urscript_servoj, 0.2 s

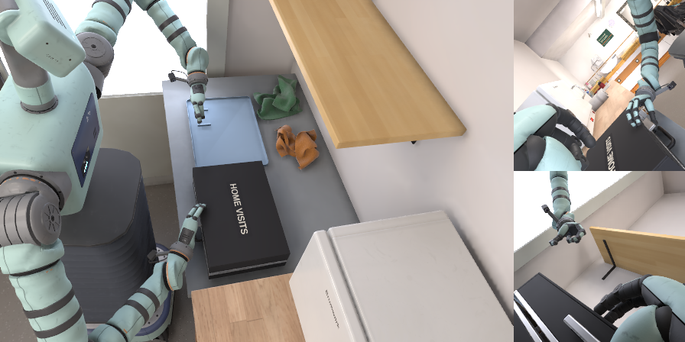R joints 18 46 -59 106 7 25 14, 343 -21 69, 33 77 -55, 21 51 84, 53, tips 12 8 105, 18 75 105, 3 74 105. L joints 72 102 -101 123 -10 44 49, 327 250 192, 9 -46 -88, -18 86 -47, 30, tips 13 -10 91, 13 -68 92, 5 -37 62. Torso joints 289. Base. Camera 381 -592 1061, 11 60 -79, 99 -3 12
servoj([0.3229, 0.7957, -1.0376, 1.8512, 0.1243, 0.4359, 0.2517]) # right
rq_move(86) # right
set_thumb([0.012, 0.008, 0.105]) # right
set_index([0.018, 0.075, 0.105]) # right
set_middle([0.003, 0.074, 0.105]) # right
servoj([1.2523, 1.7889, -1.7674, 2.1527, -0.1761, 0.7619, 0.8470]) # left
rq_move(161) # left
set_thumb([0.013, -0.010, 0.091]) # left
set_index([0.013, -0.068, 0.092]) # left
set_middle([0.005, -0.037, 0.062]) # left
set_torso([0.289])
set_base([0.000, 0.000, 0.0000])

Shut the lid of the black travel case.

servoj([0.3263, 0.7832, -1.0479, 1.8201, 0.1172, 0.4475, 0.2469]) # right
rq_move(126) # right
set_thumb([0.013, 0.007, 0.104]) # right
set_index([0.018, 0.071, 0.106]) # right
set_middle([0.004, 0.071, 0.105]) # right
servoj([1.2525, 1.7854, -1.7671, 2.1476, -0.1762, 0.7645, 0.8477]) # left
rq_move(160) # left
set_thumb([0.012, -0.010, 0.091]) # left
set_base([0.000, 0.000, 0.0001])
